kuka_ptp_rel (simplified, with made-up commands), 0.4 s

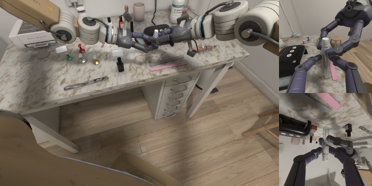R joints 105 -8 -104 51 -20 24 5, 540 194 138, 18 85 -50, -98 21 -1, 13, tips 0 -15 146, 0 14 146. L joints -50 137 12 106 38 5 -170, 538 200 107, 57 -76 -31, -80 -61 0, 17, tips 0 17 146, 0 -17 147. Torso joints 311. Camera 113 36 409, 52 27 -81, 47 -88 0

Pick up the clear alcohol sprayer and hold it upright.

R: GRIP(0.0)
L: GRIP(0.3)
L: SET_thumb({thumb_x 0.0, thumb_y -15.2, thumb_z -6.3})
L: SET_index({index_x 0.0, index_y 22.0, index_z -9.7})
